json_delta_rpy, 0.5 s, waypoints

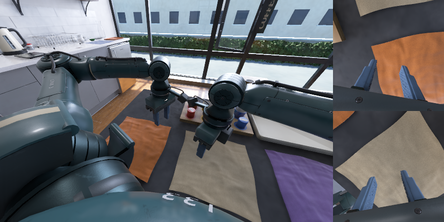R 329 110 865, -1 1 -100, 100 0 -1, 47. L 331 308 864, 0 0 -100, -100 1 0, 45. Base. Head 43 39. Camera 92 58 1190, 57 53 -63, 68 -73 0

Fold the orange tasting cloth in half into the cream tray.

{"right": {"position": {"x": 0.3, "y": -0.4, "z": -0.8}, "rotation": {"roll": 0.0, "pitch": 0.0, "yaw": -0.5}}, "left": {"position": {"x": 0.5, "y": -0.3, "z": 1.3}}, "base": {"forward": 3.2, "left": 18.2, "turn_left": 15.7}}
